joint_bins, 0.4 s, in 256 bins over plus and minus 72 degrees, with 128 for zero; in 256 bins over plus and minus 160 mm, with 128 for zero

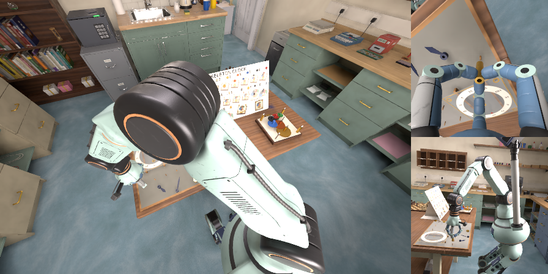R joints -46 32 99 -11 42 25, 336 371 69, 1 0 -100, 87 48 1, 9, tips 0 -12 132, 11 6 132, -11 6 132. Torso joints 222. Base. Head -24 55. Camera 41 181 679, 52 -23 -82, -41 -91 0

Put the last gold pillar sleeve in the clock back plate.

141 107 151 130 124 114 0 128 128 128 128 128 128 128 128 128 128 128 128 128 128 128
